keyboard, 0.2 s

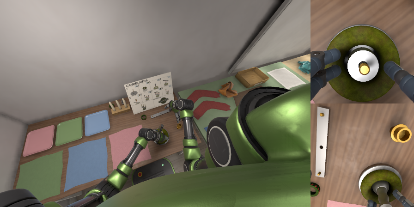R 134 802 403, 0 100 0, 64 0 -77, 126, tips 0 -75 146, 12 74 147, -12 74 146. L 44 894 268, 16 90 40, 91 2 -41, 55, tips 0 37 145, 12 -36 146, -12 -35 146. Base. Head -20 58. Camera 969, 0 85 53, 100 0 0

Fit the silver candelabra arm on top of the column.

R> a2 f2 w2 e1 x14 thumb 0 12 0 index 0 -12 0 middle 0 -13 0 L> a2 r10 s5
